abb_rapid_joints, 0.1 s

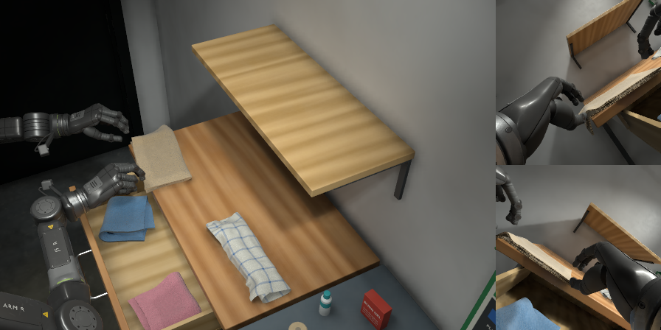R joints 53 11 -83 104 -44 -79 83, 526 84 820, 80 12 -59, 58 9 81, 22, tips 15 28 125, 24 65 125, 6 65 125, -10 40 66, -21 39 60. L joints 6 50 -9 111 10 -3 39, 549 286 821, 76 -28 -59, -55 20 -81, 23, tips 15 -28 124, 24 -66 125, 6 -65 125, -10 -40 66, -22 -39 59. Torso joints 189. Base. Camera 348 -911 1771, 32 66 -68, 89 -45 -1
T_ROB_R: MoveAbsJ [53.2,11.0,-83.4,103.9,-44.2,-78.7,83.4], vmax, fine, tool0;
T_ROB_R: g_MoveTo 22.0;
T_ROB_R: Set_thumb [14.9,28.4,124.5];
T_ROB_R: Set_index [23.5,65.4,125.3];
T_ROB_R: Set_middle [6.1,65.3,125.1];
T_ROB_R: Set_ring [-9.9,40.2,65.9];
T_ROB_R: Set_little [-21.4,39.4,59.8];
T_ROB_L: MoveAbsJ [5.5,50.1,-9.4,110.8,9.8,-2.8,38.6], vmax, fine, tool0;
T_ROB_L: g_MoveTo 22.8;
T_ROB_L: Set_thumb [15.0,-27.8,124.4];
T_ROB_L: Set_index [23.8,-65.7,125.4];
T_ROB_L: Set_middle [6.2,-65.5,125.3];
T_ROB_L: Set_ring [-9.7,-40.3,65.8];
T_ROB_L: Set_little [-21.6,-39.3,59.5];
Set_torso [189.1];
Set_base [0.0,0.0,0.0];

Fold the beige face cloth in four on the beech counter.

T_ROB_R: MoveAbsJ [53.2,11.3,-83.3,104.3,-44.2,-78.8,83.3], vmax, fine, tool0;
T_ROB_R: g_MoveTo 22.2;
T_ROB_R: Set_thumb [14.9,27.9,124.6];
T_ROB_R: Set_index [23.4,66.2,125.3];
T_ROB_R: Set_middle [6.1,65.2,125.2];
T_ROB_R: Set_ring [-9.9,40.1,65.8];
T_ROB_R: Set_little [-21.2,39.4,60.0];
T_ROB_L: MoveAbsJ [5.3,50.8,-9.5,110.7,10.2,-2.0,38.9], vmax, fine, tool0;
T_ROB_L: g_MoveTo 28.5;
T_ROB_L: Set_thumb [15.0,-22.8,124.4];
T_ROB_L: Set_index [23.8,-70.7,125.4];
T_ROB_L: Set_middle [6.2,-70.5,125.3];
T_ROB_L: Set_little [-21.4,-39.3,59.6];
